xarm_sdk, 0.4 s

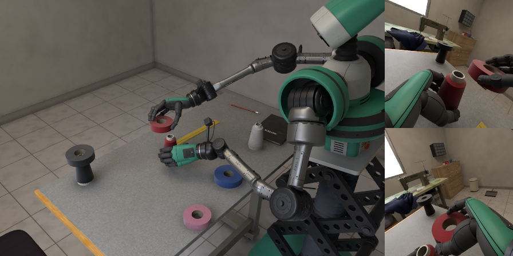R 557 337 913, -18 80 -57, 92 33 19, 75, tips 16 3 125, 21 85 126, 4 101 125, -13 98 122, -27 92 108. L 497 360 820, 84 -17 -52, -28 -95 -13, 49, tips 15 -14 124, 21 -77 125, 4 -80 125, -12 -80 122, -27 -76 109. Camera -307 1108 1615, 57 -62 -53, -73 -68 1
right.set_servo_cartesian([556.5, 337.1, 912.6, 162.0, -53.1, 124.5])
right.set_gripper_position(667)
right.move_thumb(15.6, 2.9, 124.6)
right.move_index(21.0, 85.1, 126.2)
right.move_middle(3.8, 101.5, 125.1)
right.move_ring(-12.5, 98.1, 122.0)
right.move_little(-27.5, 92.4, 108.1)
left.set_servo_cartesian([497.3, 359.5, 820.0, -165.7, -57.8, -28.3])
left.set_gripper_position(438)
left.move_thumb(15.5, -14.3, 124.2)
left.move_index(20.7, -77.3, 124.8)
left.move_middle(4.5, -80.2, 125.4)
left.move_ring(-12.4, -79.8, 121.7)
left.move_little(-27.5, -75.7, 108.9)

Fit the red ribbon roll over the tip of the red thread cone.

right.set_servo_cartesian([534.3, 354.9, 907.7, 162.1, -53.1, 123.2])
right.set_gripper_position(542)
right.move_thumb(13.7, 13.9, 124.6)
right.move_index(21.0, 85.3, 126.2)
right.move_middle(4.8, 93.4, 126.1)
right.move_ring(-11.5, 94.1, 121.8)
right.move_little(-27.5, 92.4, 108.3)
left.set_servo_cartesian([496.7, 357.2, 795.0, -165.8, -57.8, -28.3])
left.set_gripper_position(308)
left.move_thumb(15.2, -34.5, 121.3)
left.move_index(20.3, -69.1, 123.5)
left.move_middle(4.0, -71.5, 124.2)
left.move_ring(-12.7, -76.9, 121.2)
left.move_little(-27.5, -75.5, 108.9)
